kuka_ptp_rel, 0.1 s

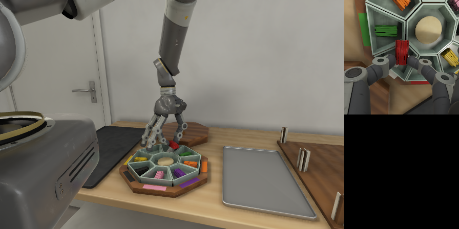R joints 56 54 44 102 -68 63 -122, 533 -226 898, -12 -4 -99, -49 87 3, 19, tips 0 -23 176, 30 105 171, 0 20 178, -30 103 172. Torso joints 832. Base. Camera -155 -222 1193, 96 -1 -27, -2 -100 -2

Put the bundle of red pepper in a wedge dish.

PTP_REL {A1 -1.78, A2 0.33, A3 0.33, A4 0.61, A5 -0.51, A6 -0.27, A7 1.99}
GRIP(4.1)
SET_torso({t1 1.7})
